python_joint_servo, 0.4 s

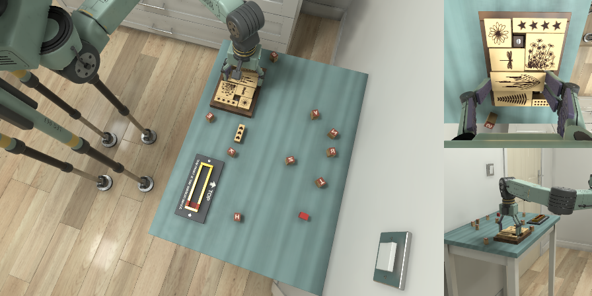R joints -59 96 84 111 82 94 56, 685 24 39, 0 0 -100, -95 33 0, 93. Torso joints 619. Base. Camera 656 -459 832, -5 30 -95, 100 -1 -6
arm.servo_j([-1.031, 1.672, 1.464, 1.941, 1.436, 1.633, 0.984])
arm.gripper.move(0.093)
torso.move(0.619)
base.move(0.000, 0.000, 0.000)

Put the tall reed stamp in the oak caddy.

arm.servo_j([-1.031, 1.669, 1.469, 1.942, 1.441, 1.629, 0.983])
arm.gripper.move(0.085)
